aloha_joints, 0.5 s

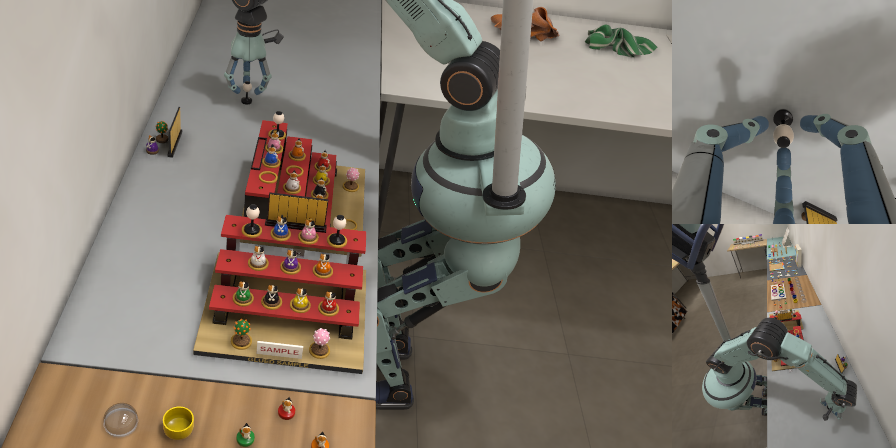R joints 25 36 88 7 47 -129, 481 -230 789, -1 1 -100, -17 99 1, 42, tips 0 -29 146, 26 15 147, -24 14 146. Torso joints 171. Base. Camera 280 1530 1808, -3 -77 -63, -99 -5 11
[0.430, 0.624, 1.533, 0.116, 0.826, -2.245, 0.29, 0.000, -0.029, 0.146, 0.026, 0.015, 0.147, -0.024, 0.014, 0.146, 0.171, 0.000, 0.000, 0.000]

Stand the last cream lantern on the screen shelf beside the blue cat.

[0.430, 0.623, 1.533, 0.116, 0.826, -2.245, 0.11, 0.000, -0.016, 0.146, 0.013, 0.007, 0.146, -0.014, 0.007, 0.146, 0.171, 0.000, 0.000, 0.000]
